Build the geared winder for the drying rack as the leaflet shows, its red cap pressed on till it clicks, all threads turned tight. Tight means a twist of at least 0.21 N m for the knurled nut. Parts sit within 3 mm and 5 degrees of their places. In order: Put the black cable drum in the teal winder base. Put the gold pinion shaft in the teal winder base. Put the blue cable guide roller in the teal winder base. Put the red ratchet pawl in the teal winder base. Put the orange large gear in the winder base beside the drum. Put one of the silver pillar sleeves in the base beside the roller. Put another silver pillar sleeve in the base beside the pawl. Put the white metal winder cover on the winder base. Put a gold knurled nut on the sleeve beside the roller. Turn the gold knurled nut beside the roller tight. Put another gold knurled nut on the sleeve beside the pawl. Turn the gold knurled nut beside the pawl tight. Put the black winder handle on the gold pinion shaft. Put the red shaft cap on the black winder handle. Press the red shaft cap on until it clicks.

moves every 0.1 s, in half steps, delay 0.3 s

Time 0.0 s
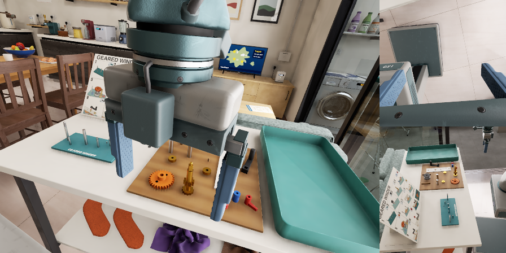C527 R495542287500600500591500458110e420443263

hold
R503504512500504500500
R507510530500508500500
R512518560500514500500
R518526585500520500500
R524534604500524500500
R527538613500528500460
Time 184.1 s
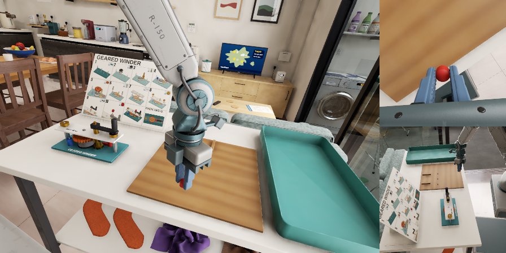C527 R498585335501600500568500427020e449458317

R387470552500476503500
R391470560500474503500e443484476
R396472564500474500500
R398474571500476500500
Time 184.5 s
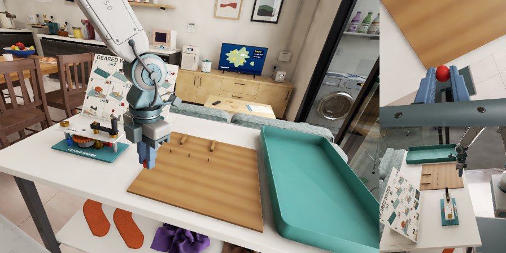C527 R474578343501600500580499440020e433451309

R402476576500476500500
R405478581502476501500
R410482585502476501500
R418488584500478500500
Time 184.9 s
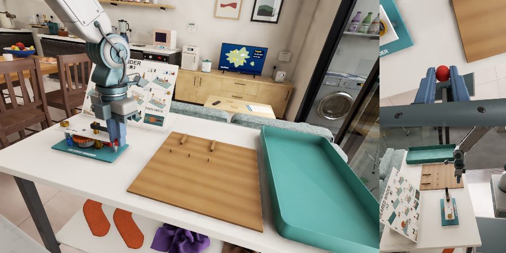C527 R452573356501600500589499455020e422448306

R430494578500482500500
R443500567500484500500
R457506556502488501500
R472512539502492501500
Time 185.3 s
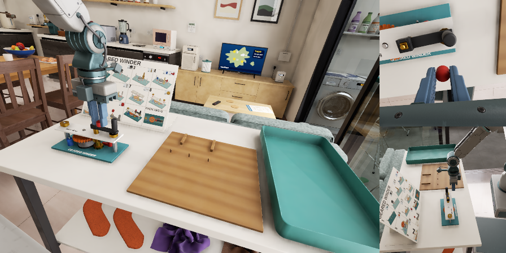C527 R434569373501600500595499470020e416450310

R483516525502494501500
R491512511
hold
hold
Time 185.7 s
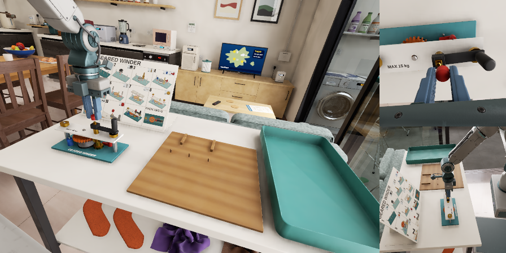C527 R426571384500600500598500478020e413454318

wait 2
R500502500
hold
R500504500
R500504500
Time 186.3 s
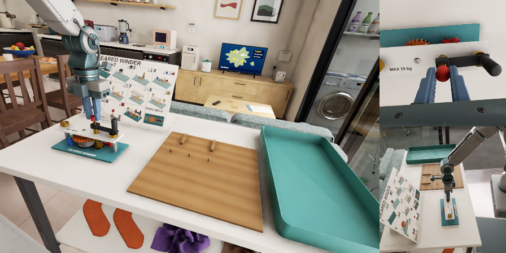C527 R425572384500600501598500479020e412455319

R500506500
R500506500
R500508500
R500508500
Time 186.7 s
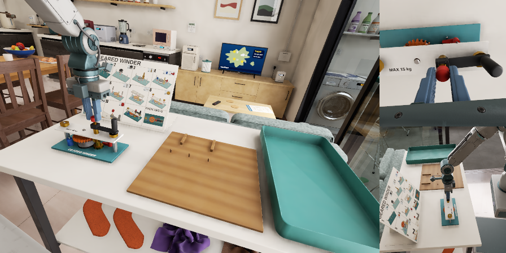C527 R425573384500600501598500479020e412455320

R500508500
R500508500
hold
hold
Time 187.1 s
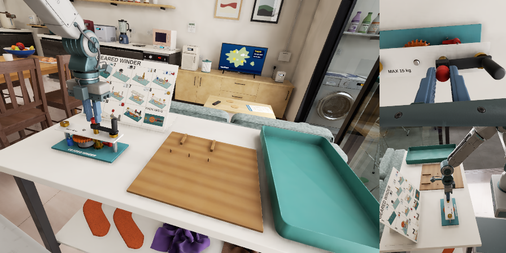C527 R425574384500600501598500479020e412456321

hold
R500500500500500500510
R500500500500500500507
hold
hold
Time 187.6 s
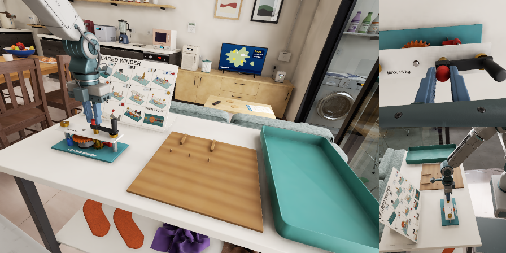C527 R425575384500600501598500479020e412456321

hold
R501492498
R501482498
R500478500
R500480503
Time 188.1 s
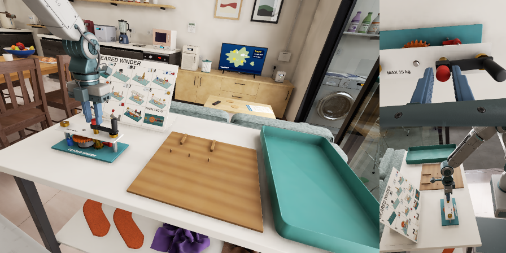C527 R425575384500600500598500479027e412456321

hold
R500496500
hold
R500500500500500500474
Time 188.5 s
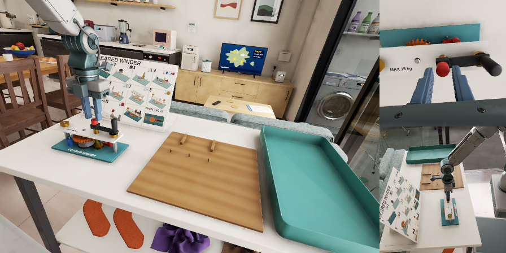C527 R425572385500600501598500479027e412455319

R500500500
hold
hold
R500502500
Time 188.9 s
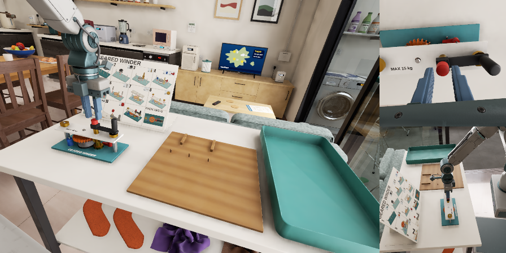C527 R425571385500600501598500479010e412454319

R500506500
R500510500
R500512500
R500514500
R500518500e492508514
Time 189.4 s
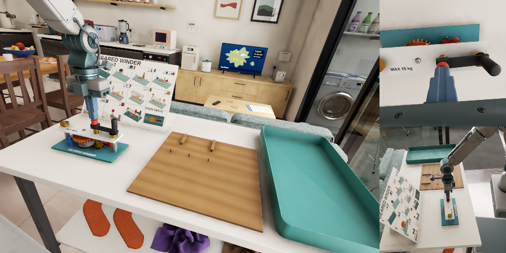C527 R425572385500600501598500479000e412455319

R500522500
R500526500
R500528500497500500500
hold
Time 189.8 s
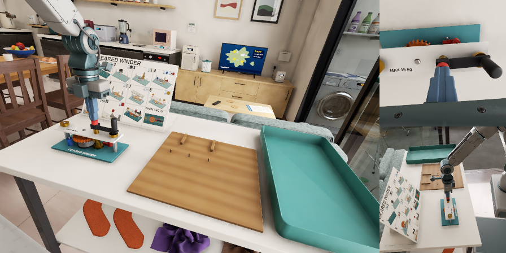C527 R425572385500600501598500479000e412455320

hold
R500504497
R500478497500500500540
R499442494500500500540
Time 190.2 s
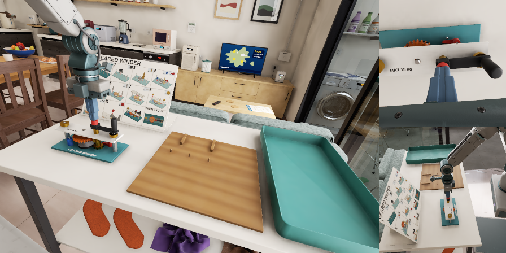C527 R425572385500600500598500479000e411455320

R500410487500500500540
R499404479500500500520
R497414470
R496430462
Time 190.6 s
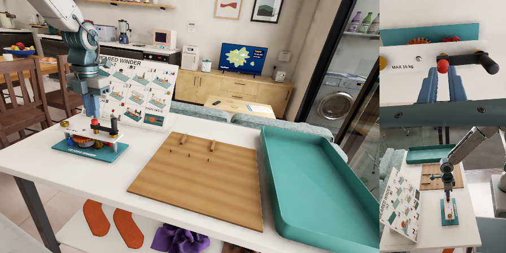C527 R425568384500600500598500479030e412453316

R496448459
R495468464
R496482469
R497492480
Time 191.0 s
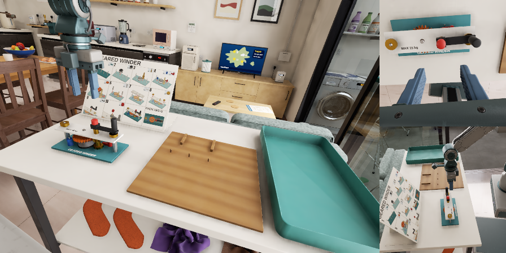C527 R425550379500600501598500479050e414447302

hold
hold
hold
hold
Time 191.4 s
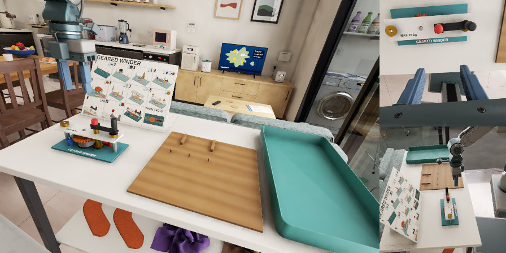C527 R424545372500600500598500479050e416445294

hold
hold
hold
hold
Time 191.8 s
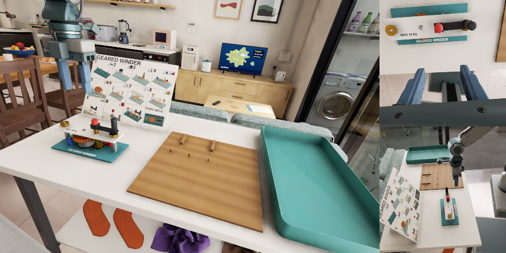C527 R424545372500600500598500479050e416445294

hold
hold
hold
hold
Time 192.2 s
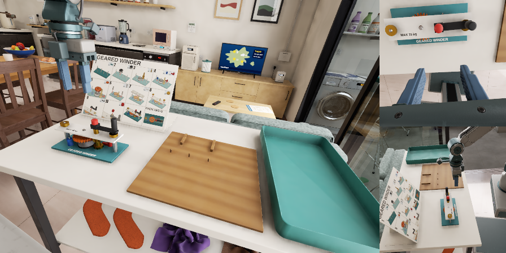C527 R424545372500600500598500479050e416445294

hold
hold
hold
hold
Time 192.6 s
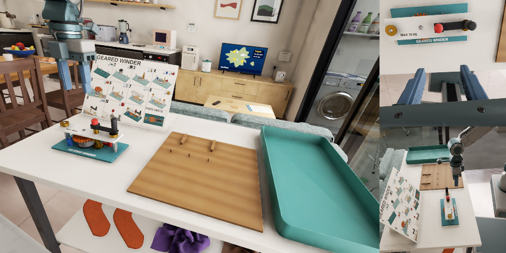C527 R424545372500600500598500479050e416445294

done
